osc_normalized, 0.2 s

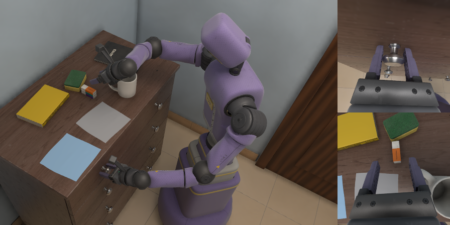R 496 -210 288, 53 -52 -67, -70 -71 0, 50. L 514 53 47, 63 -63 -45, -71 -71 0, 34. Camera 576 682 1136, -27 -60 -75, -95 28 12

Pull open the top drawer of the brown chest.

[0.013, -0.014, -0.014, 0.001, 0.004, -0.002, -0.24, -0.022, 0.025, -0.006, 0.000, 0.000, 0.000, 1.00]
